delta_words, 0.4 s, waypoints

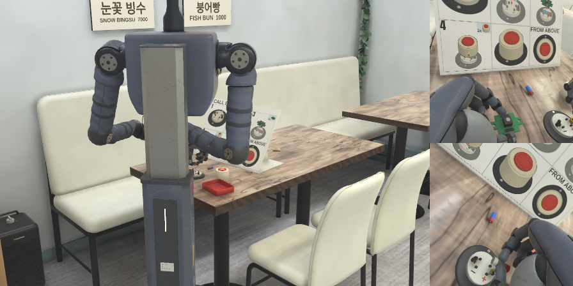R -80 664 1892, 0 100 0, 72 0 69, 0, tips 18 35 106, 19 54 108, 6 44 65, -10 42 58, -22 41 52. L -186 648 2008, 52 68 -52, -73 4 -69, 15, tips 16 -26 125, 16 -66 125, 6 -45 63, -10 -43 56, -22 -42 51. Base. Camera 713, 0 28 96, 100 1 0

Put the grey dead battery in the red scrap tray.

R right 28 up 8 near 49 ccw 16t500502499i500496498m500500500r500499501l500500500 L right 1 tipaway 0 close 15t500490497i500509498r500500500l500500500 B500500500
